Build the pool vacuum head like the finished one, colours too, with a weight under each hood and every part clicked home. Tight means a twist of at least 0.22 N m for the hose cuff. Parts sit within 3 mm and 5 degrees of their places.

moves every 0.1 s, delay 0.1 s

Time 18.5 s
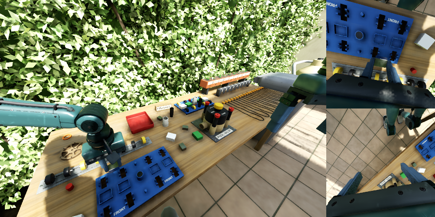C533 R582550303500600500400500503110e631525253 L458601307500600500413500450033e389525288

L518510479
L509507490
L503504497
hold
hold
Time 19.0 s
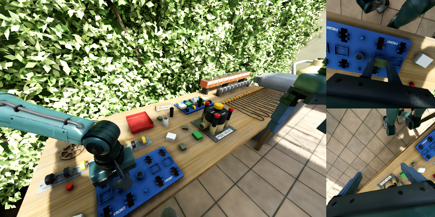C533 R582550303500600500400500503110e631525253 L466605297500600500414500449033e396525295

hold
L499501505
L498503508
L499506506
L500508502
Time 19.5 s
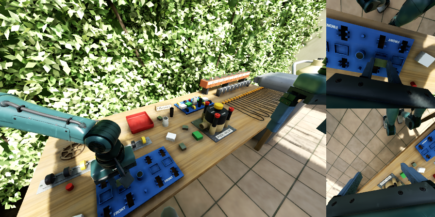C533 R582550303500600500400500503110e631525253 L466606299500600500414500449033e396526295

L500508500
L500507500
L500504500
hold
hold
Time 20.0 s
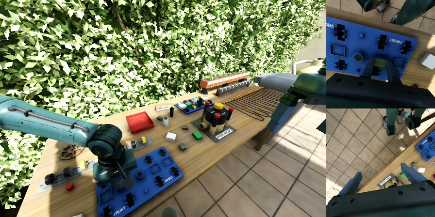C533 R582550303500600500400500503110e631525253 L466610299500600500414500449033e397528296

L500502500
L500505499
L500506499
L500507499
hold
hold
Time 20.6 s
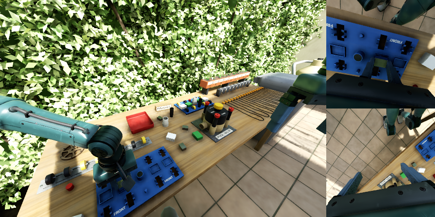C533 R582550303500600500400500503110e631525253 L466610299499600501414500449033e397528297

L500504499
L500502499
hold
hold
L500504499
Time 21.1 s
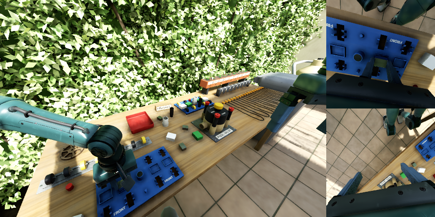C533 R582550303500600500400500503110e631525253 L466610299500600501414500449033e397528296

L500507499
hold
hold
L500504499
L500502498
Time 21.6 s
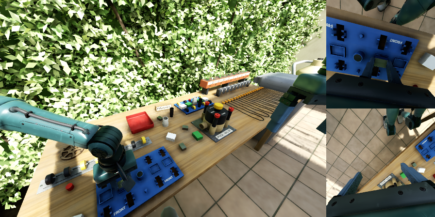C533 R582550303500600500400500503110e631525253 L466610299499600501414500449033e397528297

hold
hold
L500502500
L500504500
hold
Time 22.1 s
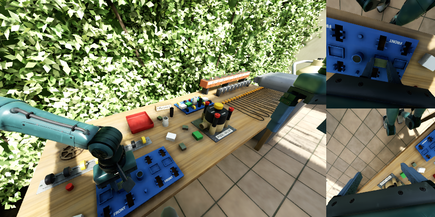C533 R582550303500600500400500503110e631525253 L466611299500600500414500449033e397529297

hold
L500500500
hold
hold
hold
L500500500500500500510
L500500500500500500508
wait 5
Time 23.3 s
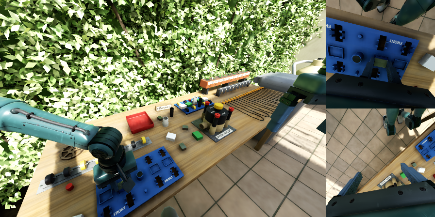C533 R582550303500600500400500503110e631525253 L466611299500600500414500449037e397529297

hold
hold
L500496500
L500492499
L499489501
L497488504500500500524
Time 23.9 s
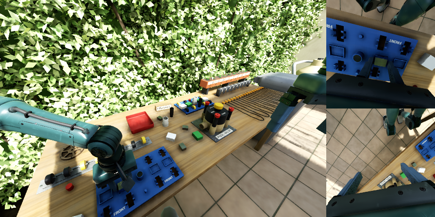C533 R582550303500600500400500503110e631525253 L466610298500600500414500449041e396528296

L489488512500502500500
L479489521500503500500
L471490529500504500500
L466493534500505500500
L464495535500505500500
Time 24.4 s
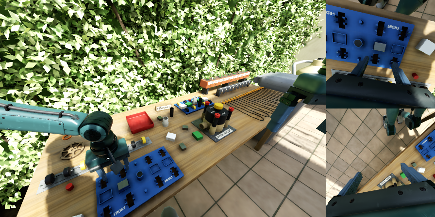C533 R582550303500600500400500503110e631525253 L458603307500600500412500453065e388528288

L463495537500506500500e487503484
L464495537500506500500
L464496537500506501500
L464499536500506501500
L464499536500506500500
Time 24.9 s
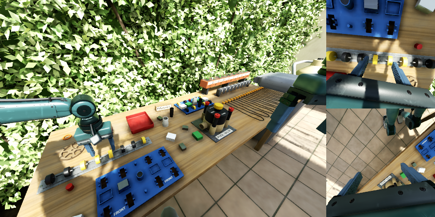C533 R582551303500600500400500503110e631525253 L438601327500600499407500462065e381531280

L464500536501505500500
L464501537501505500500
L465502536500506501500e507500510
L465502536500506501500e509500512
L465503537501506500500e511503515
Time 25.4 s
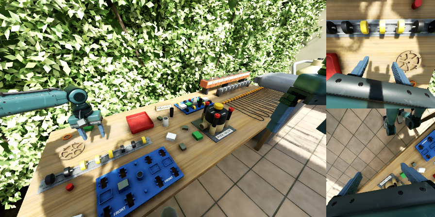C533 R582551303500600500400500503110e631525253 L418601347500600499404500472065e382533282

L465505536501506500500e513506518
L465506536501506500500e516508521
L466506536501505500500e521509525
L469509533500505501500
L473511529500504501500
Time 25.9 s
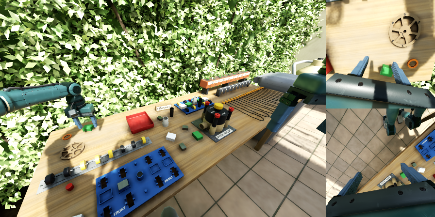C533 R582550303500600500400500503110e631525253 L398603366501600500402501482065e391536293

L479512523501503501500
L487513515501503500500
L493511508
L497506503
hold
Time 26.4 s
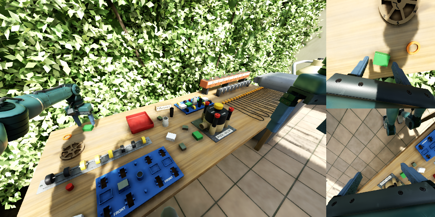C533 R582550303500600500400500503110e631525253 L388609377501600500401501488065e404546304

hold
L500504501500500501500
L499509501
L500514501
L500516500
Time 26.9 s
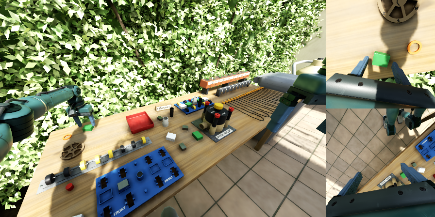C533 R582550303500600500400500503110e631525253 L387611377500600500401500488065e405547305

L500513500
L500507500
hold
hold
L500500500500500500460
L500500500500500500460
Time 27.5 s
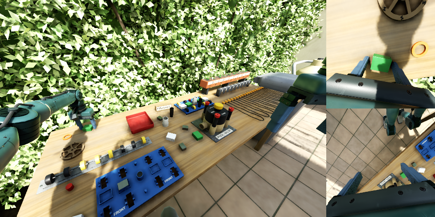C533 R582550303500600500400500503110e631525253 L387616377500600500401500488065e406550306

L500500500500500500460
L500500500500500500460
L500500500500500500460
L500500500500500500490
L500500500500500500490
L500500500500500500490
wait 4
L500492500
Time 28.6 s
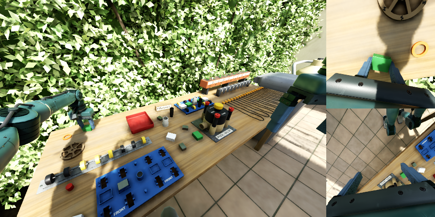C533 R582550303500600500400500503110e631525253 L387616377500600500401500488046e406550306

L501482499
L504473496500499500500
L508470492500498500500
L516477484500497500500e475474481
L524485475500497500500
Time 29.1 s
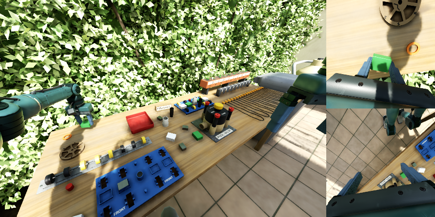C533 R582550303500600500400500503110e631525253 L389606376500600500401500487046e400543302

L530491469500496500500
L534492465499495500500
L536494464499494499500
L537495463500494499500
L536496464500495500500e489492484
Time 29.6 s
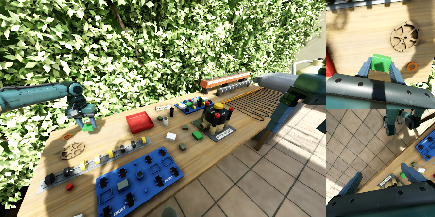C533 R582550303500600500400500503110e631525253 L406601359499600500402499478046e386534288

L537497464499495500500
L537498464499494499500
L537499464499494499500
L537499463499495500500
L537500463500495500500e500495498
